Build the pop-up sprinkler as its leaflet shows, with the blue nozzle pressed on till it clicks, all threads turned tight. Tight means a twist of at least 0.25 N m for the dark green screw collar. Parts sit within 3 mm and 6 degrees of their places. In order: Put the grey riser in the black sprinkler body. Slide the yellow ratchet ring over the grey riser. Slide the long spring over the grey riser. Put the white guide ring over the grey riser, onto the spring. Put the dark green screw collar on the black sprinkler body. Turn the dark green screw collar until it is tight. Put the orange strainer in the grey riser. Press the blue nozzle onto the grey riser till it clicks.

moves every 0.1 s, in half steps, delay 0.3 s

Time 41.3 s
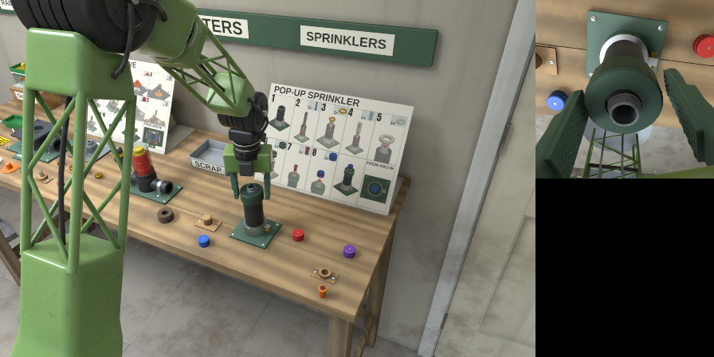C536 R481669457500600500600500505068e447525380

R500500500500418500500
R500500500500418500500
R500500500500418500500
R500500500500418500500
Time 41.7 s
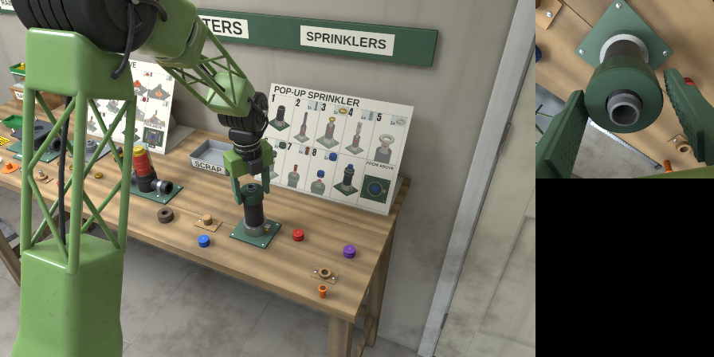C536 R481668457500600500578500562068e447525380

R500500500500420500500
R500500500500420500500
R500500500500418500500
R500500500500418500500
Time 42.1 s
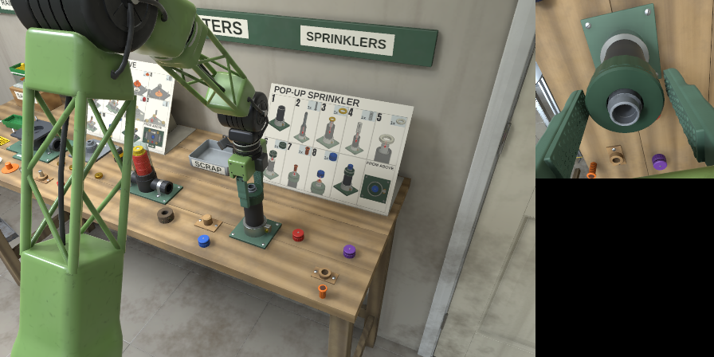C536 R481668457500600500528500596068e447525380

R500500500500418500500
R500500500500418500500
R500500500500418500500
R500500500500418500500
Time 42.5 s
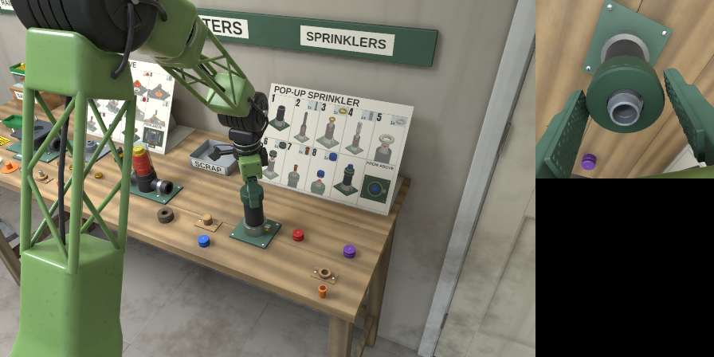C536 R481668457500600500466500594068e447525380

R500500500500418500500
R500500500500418500500
R500500500500420500500
R500500500500420500500
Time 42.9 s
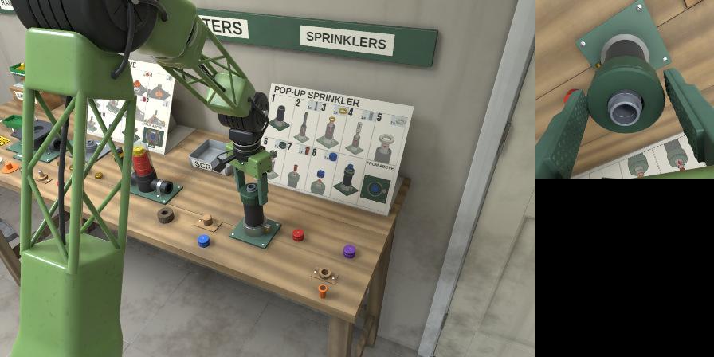C536 R481668457500600500418500557068e447525380

R500500500500418500500
R500500500500418500500
R500500500500418500500
R500500500500418500500
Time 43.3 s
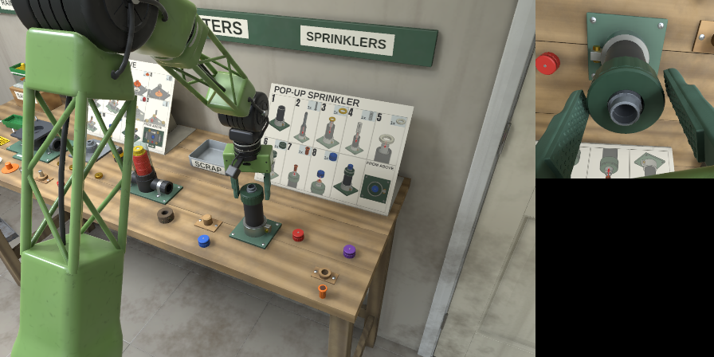C536 R481668457500600500400500499068e447525380

R500500500501418498500
R500500500501418498500
R500500500500418500500
R500502500500418500500
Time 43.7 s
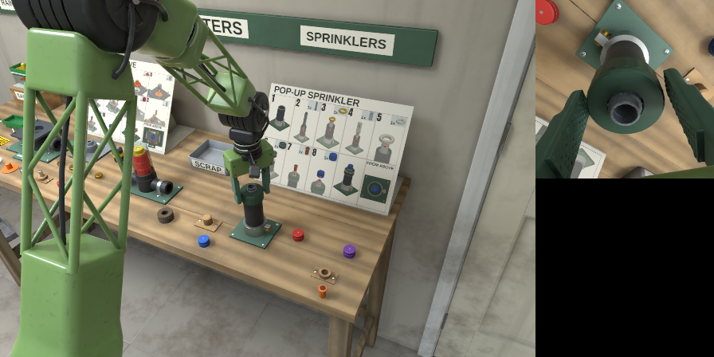C536 R481668457500600500419500441068e447525380

R500500500500420500500
R500500500500420500500
R500500500500418500500
R500500500500418500500
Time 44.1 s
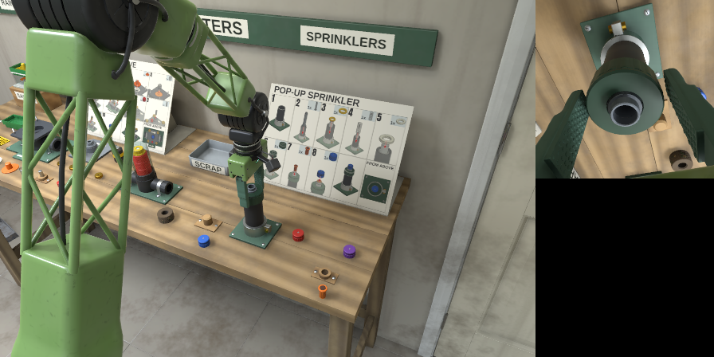C536 R481668457500600500469500405068e447525380

R500500500500418500500
R500500500500418500500
R500500500500418500500
R500500500500418500500
